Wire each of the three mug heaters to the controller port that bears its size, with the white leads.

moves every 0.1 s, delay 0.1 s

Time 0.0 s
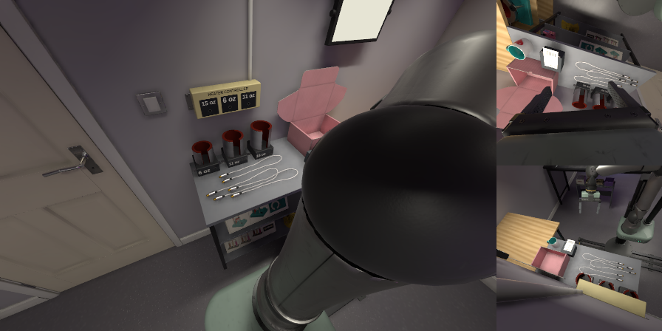C544 R581573353484590541428518433110e523525269 E476544

hold
B500496500
B500487500
B500474500
B500462500
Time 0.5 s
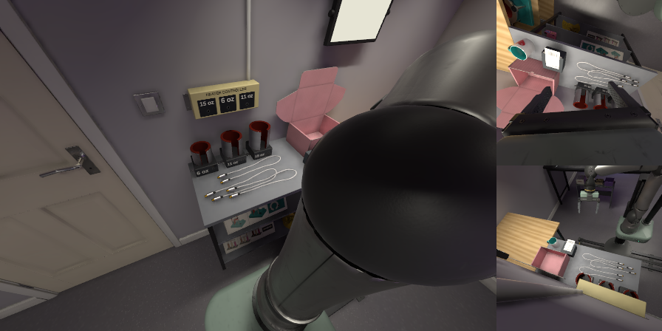C544 R581573353484590541428518433110e522525269 E476544

B500452500
B500445500
B501440500
B501439500
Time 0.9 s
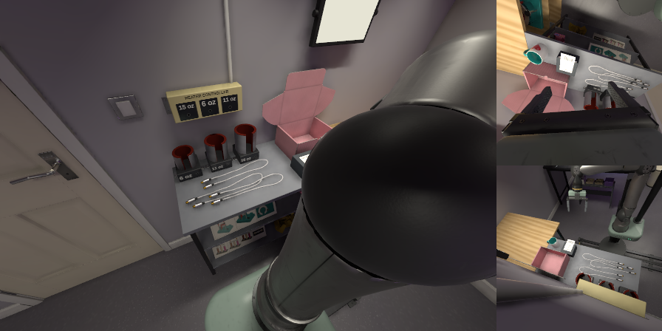C544 R581573353484590541428518433110e520525268 E476544

B500440501
B500444501
B500450500
B500459500
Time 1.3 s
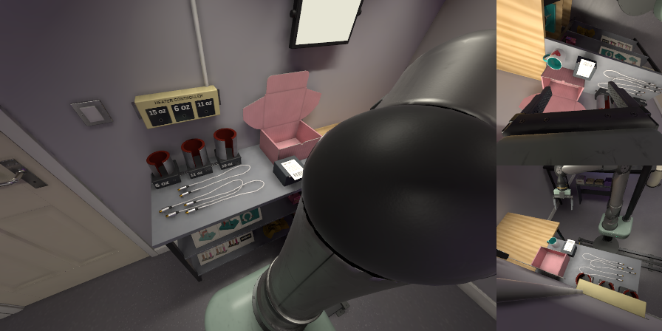C544 R581573353484590541428517433110e520525268 E476544

B500470500
B500483500
hold
hold
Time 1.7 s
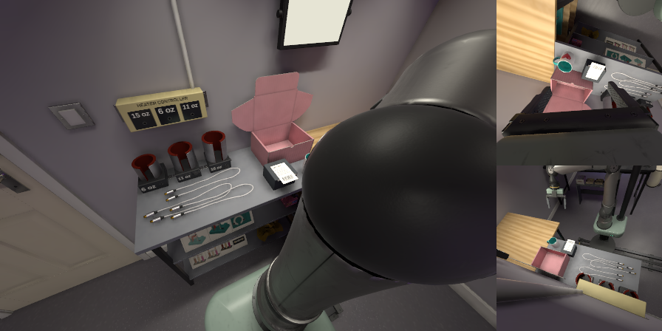C544 R581573353484590541428517433110e522525269 E476544

hold
hold
hold
hold
E512500
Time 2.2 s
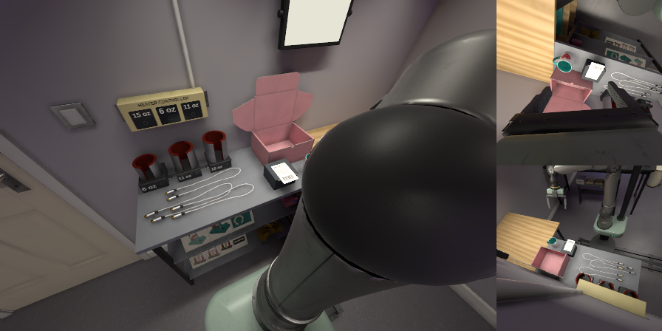C544 R581573353484590541428518433110e523525269 E476544

E537499
E565497
E580497
E575497
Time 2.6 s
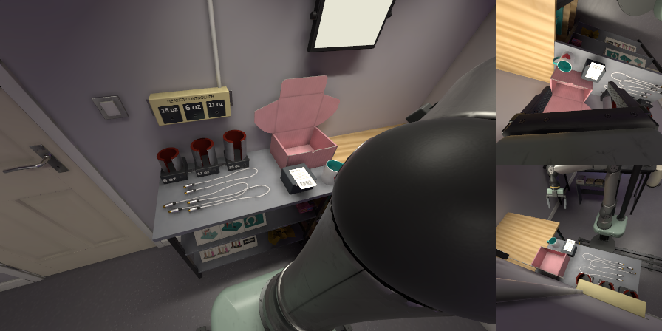C544 R601573337491590543417518447110e529525265 E486543

E550498
hold
hold
hold
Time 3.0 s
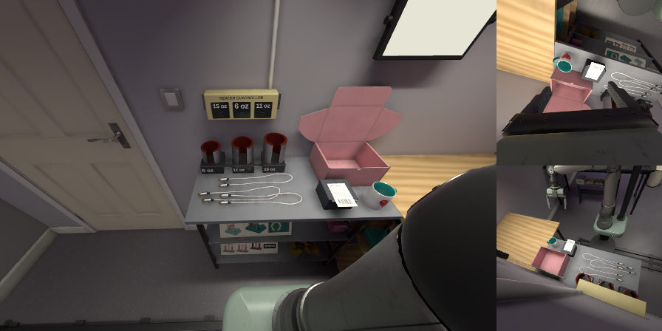C543 R621573313501590544408518466110e535525258 E499543

hold
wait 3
R500501501500499500500
R499504504499496499500
R498508507498492498500
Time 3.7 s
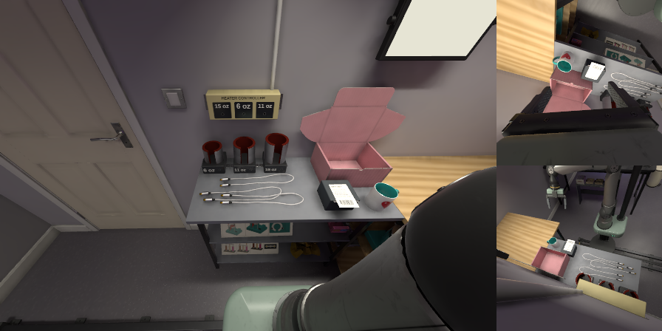C543 R622573313501590544408518465110e536525258 E499543

R496513511496488497500
R495517514495483497500
R494521517495479496500
R492525518496475496500
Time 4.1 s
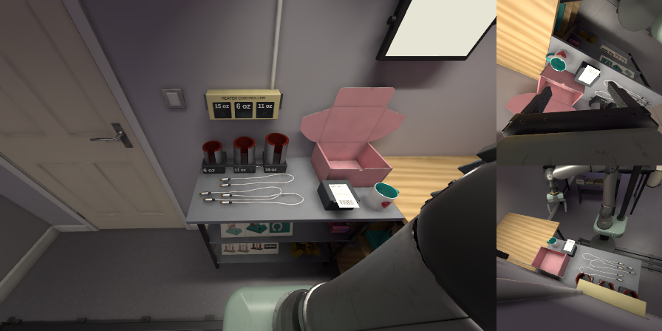C543 R620580318496592538419519445110e539525259 E499543

R489528520496471496500
R487530522496467495500
R484532523497463496500
R481532523498460497500e520503510
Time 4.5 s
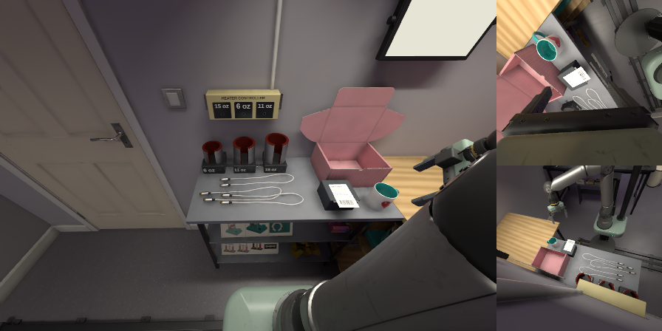C543 R615593328487595528455519413110e545525264 E499543

R479532522500458497500e522503507
R473534523502450497500e526504505
R470533524504448498500e526505504
R469527521506450499500e524505503
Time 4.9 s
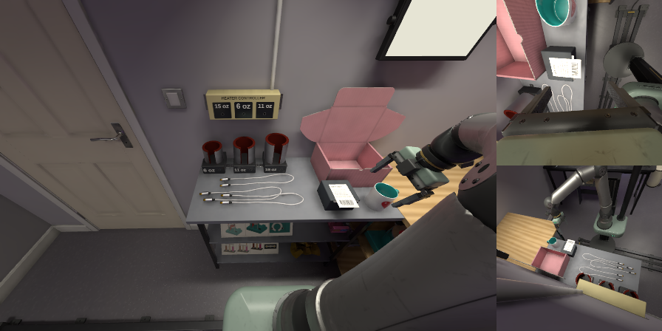C543 R605607337476596516520520404110e554527267 E499543

R468522519509451499500e523505501
R467518518511451500500e523506499
R466513515513451501500e522507497
R467509514514452501500e522507495
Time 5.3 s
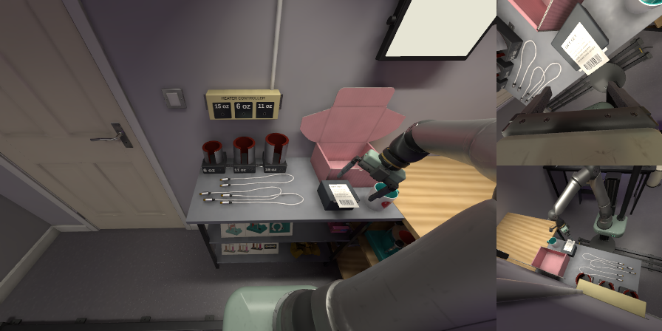C543 R590616346468594507580531448110e565529268 E499543

R468504512516454500500e521507493
R469499510517456500500e519506491
R470496508518458499500e518507490
R472493508518460499500e517507490
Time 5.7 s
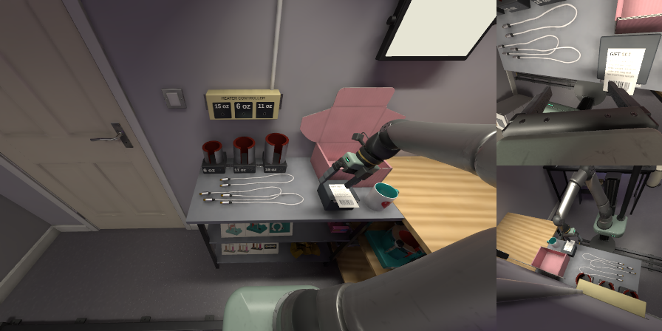C543 R576617351463593506592535520110e575532265 E499543

R475490506517464499500e515507490
R477489504516467499500
R480489503516471498500
R483489502514475498500
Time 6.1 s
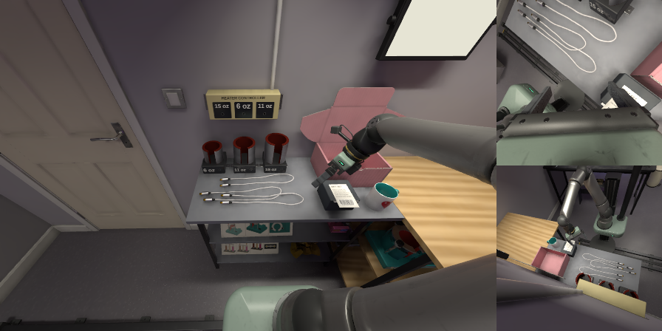C543 R565613353461592510566520573110e581535261 E499543

R486489501512479498500e508504492
R489491501510483498500e505503493
R491493500508487499500e504502495
R495495500505492500500
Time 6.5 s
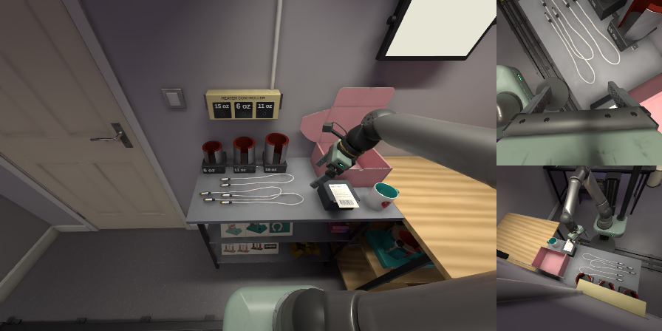C543 R559609353461591514541503591110e585537257 E499543

R498498500502496500500
hold
R500500500
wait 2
R492502501501501500495
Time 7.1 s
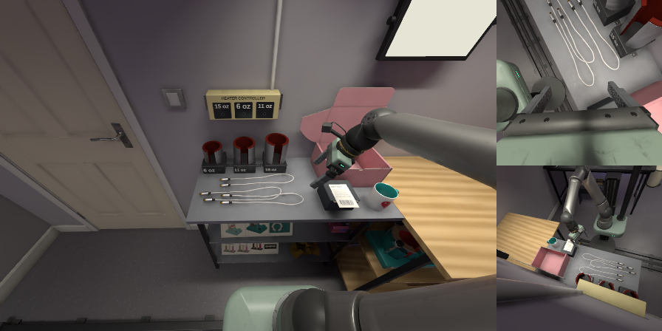C543 R558608353460591515536500593110e586538256 E499543

R482506502501501500483
R469510503500501501500
R458513505500501502487
R452515505501502502500
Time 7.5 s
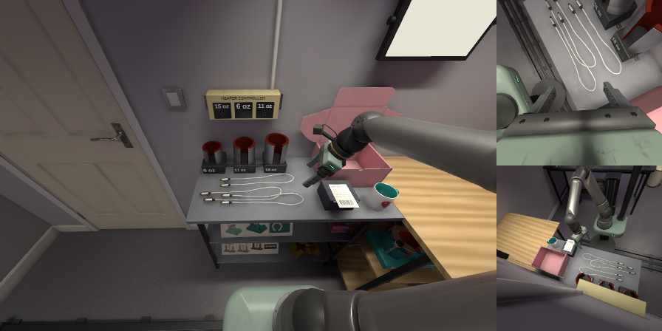C543 R551610354460590516537500593093e584537257 E499543

R451516505501502502487e482492514
R450516505501502502500
R450516505501502502487
R450515505502502502500
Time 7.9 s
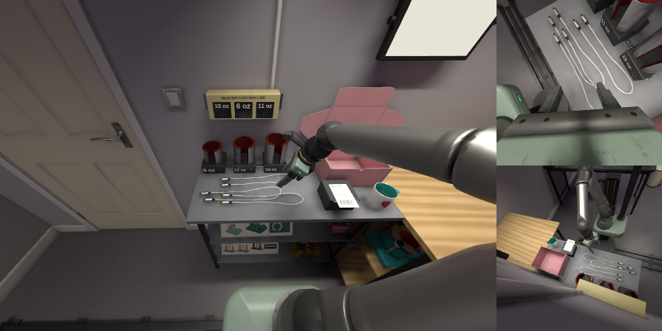C543 R529617357458589518539500592067e577533265 E499543

R451515505502502502488
R452515505501502502500
R456514505501501502496
R467510504501501501500
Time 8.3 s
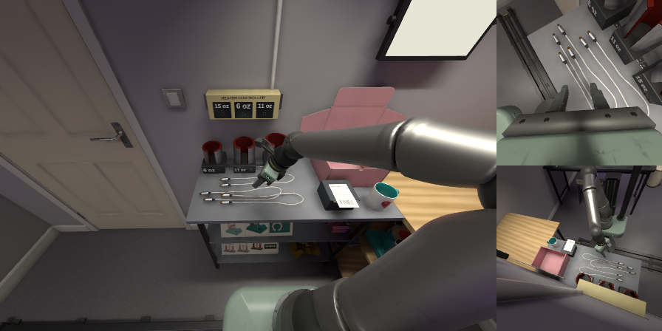C543 R507624359456587521542500591042e568531274 E499543

R480506502
R491503501
R497501501500500501500
hold
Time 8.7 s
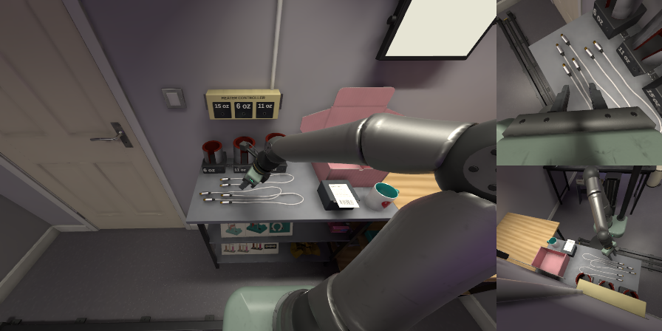C543 R497628360456587522543499590038e562530280 E499543

hold
R497502502500497500500
R493506504500492500496
R486513507500486500500
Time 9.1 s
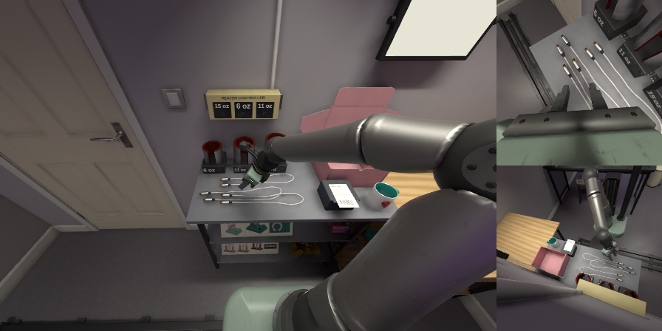C543 R496628360455587521541500591038e563531282 E499543

R482517509500481500497
R480520510500479500500
R481521509500481500500
R485519508500487500500
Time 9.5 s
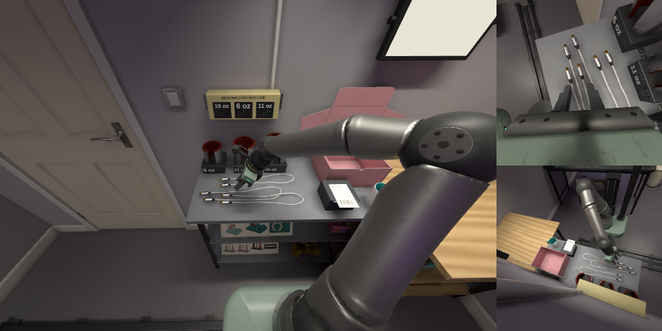C543 R489635364451587508516500599031e569539299 E499543

R489516506500493500500
R493512503
R497507502
R499503501
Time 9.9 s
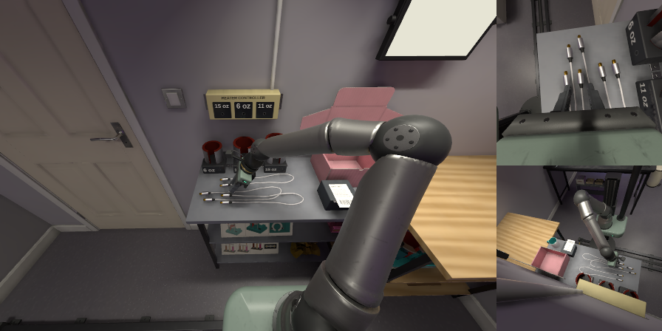C543 R483642366450587501502500600031e569546311 E499543

hold
hold
hold
R498504500500499500490
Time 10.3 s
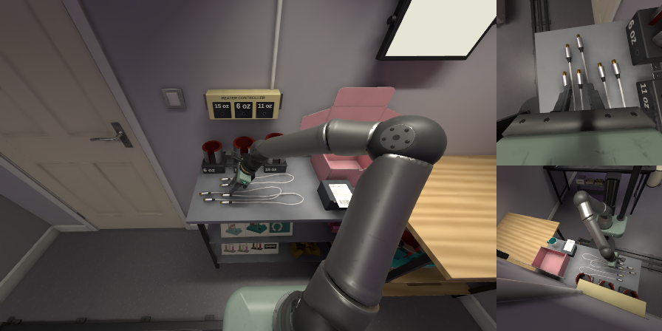C543 R483643367450587501502500600031e568546312 E499543

R495510500
R491517501501500499500
R489522501501499499500
R490522501
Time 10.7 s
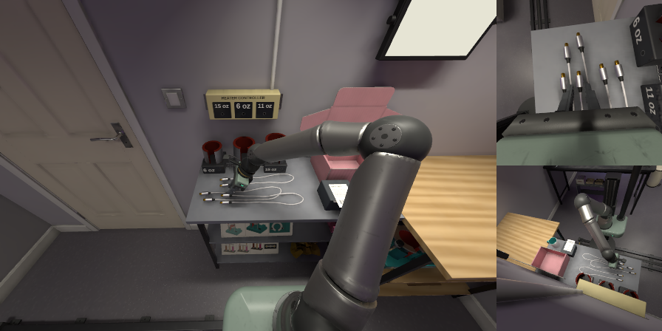C543 R480649367451587501501499600021e566548315 E499543

R493520501
R496516500
R498512500
R499507500
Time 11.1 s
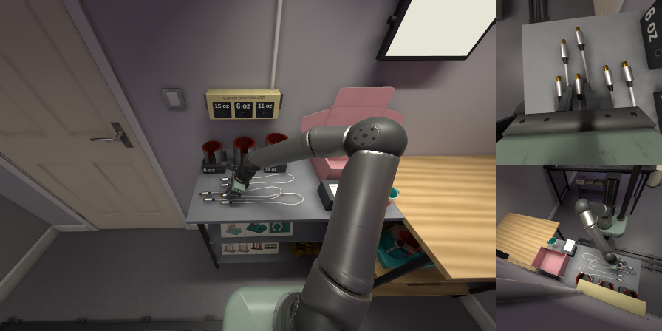C543 R477657367451587501501499600021e563552321 E499543

R499507500500500499490
R499507500499500499490
R499507500499500500490
R499504499500500500491
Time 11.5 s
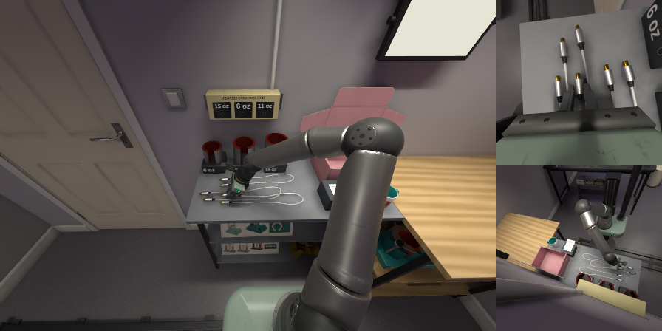C543 R477657368451587501501500600017e563552322 E499543

R499504499500500499491
R499504499500500499492
hold
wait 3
R499497499
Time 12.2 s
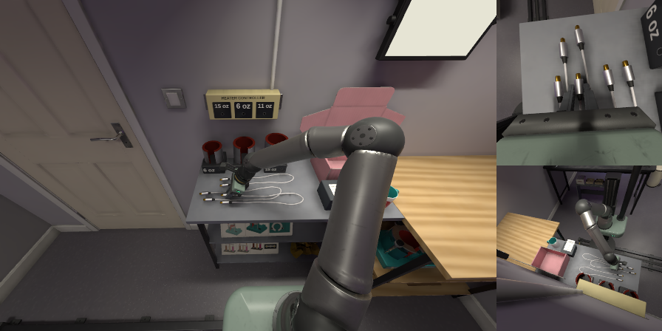C543 R477657368451587501501499600017e563552322 E499543

R499488499
R499477500
R501471501500501500500
R505469506500506501500
